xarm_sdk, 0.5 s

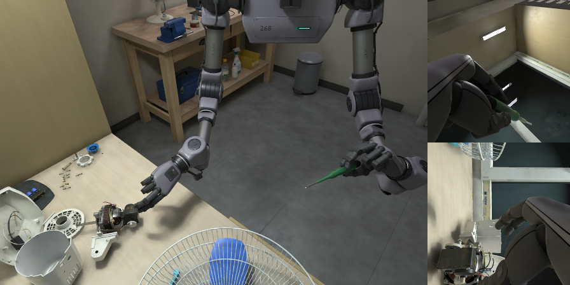R 509 -419 111, 23 -82 -52, 94 6 33, 80, tips 15 -1 124, 25 94 125, 5 94 125, -11 40 66, -27 38 59. L 501 142 281, 48 -86 -15, 24 29 -93, 9, tips 15 -33 124, 21 -57 125, 5 -56 125, -12 -43 56, -28 -40 50. Base. Camera 1029 -113 797, -75 -11 -65, -11 99 -4
right.set_servo_cartesian([509.2, -418.6, 111.0, 147.6, 52.2, 67.1])
right.set_gripper_position(710)
right.move_thumb(15.0, -1.1, 124.3)
right.move_index(24.8, 93.9, 125.2)
right.move_middle(5.0, 94.4, 125.4)
right.move_ring(-11.3, 40.2, 65.6)
right.move_little(-27.1, 38.0, 59.0)
left.set_servo_cartesian([501.0, 141.8, 280.6, -99.2, 20.4, -153.9])
left.set_gripper_position(79)
left.move_thumb(15.1, -32.5, 123.8)
left.move_index(21.3, -57.2, 125.2)
left.move_middle(5.0, -55.6, 124.7)
left.move_ring(-11.8, -42.6, 55.8)
left.move_little(-27.7, -39.8, 50.5)
base.move(0.0, 0.0, 0.0)

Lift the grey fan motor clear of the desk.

right.set_servo_cartesian([505.2, -413.3, 94.5, 151.7, 63.6, 76.4])
right.set_gripper_position(709)
right.move_thumb(15.1, -1.0, 124.3)
right.move_index(24.9, 93.7, 125.2)
right.move_middle(5.0, 94.8, 125.4)
right.move_ring(-11.4, 40.1, 65.7)
right.move_little(-27.5, 38.0, 58.7)
left.set_servo_cartesian([495.7, 154.5, 282.7, -97.6, 19.7, -154.5])
left.set_gripper_position(0)
left.move_thumb(17.2, -52.6, 116.5)
left.move_index(20.4, -46.4, 120.8)
left.move_middle(5.0, -47.3, 120.5)
left.move_ring(-11.6, -42.3, 56.1)
left.move_little(-27.3, -39.1, 51.0)
base.move(-0.1, -0.1, 0.0)
